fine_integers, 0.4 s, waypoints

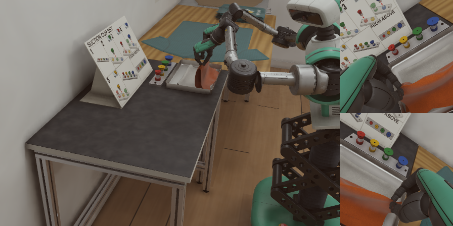R 566 -258 125, -2 14 -99, 100 0 -2, 0, tips 14 40 123, 17 54 124, 6 45 63, -10 43 56, -22 42 51. L 563 -58 132, -2 -14 -99, -100 1 1, 0, tips 16 -39 122, 17 -54 123, 6 -45 63, -11 -43 56, -22 -42 51. Base. Camera 315 1503 772, 21 -84 -50, -96 -26 4
56608,-25791,12536,-21427,-21383,-1324,0,1423,3977,12287,1651,5365,12417,649,4464,6264,-986,4275,5612,-2191,4190,5122,56269,-5781,13188,21324,-21514,1350,0,1556,-3929,12214,1656,-5432,12322,636,-4492,6257,-1057,-4277,5613,-2240,-4196,5053,0,0,0

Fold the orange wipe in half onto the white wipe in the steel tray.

60656,-25778,8332,-21160,-21851,-1359,40,1594,4697,12049,1759,4731,12165,644,4471,6265,-1020,4247,5678,-2158,4190,5122,60981,-5830,8858,21768,-21241,1522,0,1602,-4401,12063,1705,-4946,12134,630,-4478,6274,-978,-4239,5613,-2208,-4197,5038,-2,-31,0
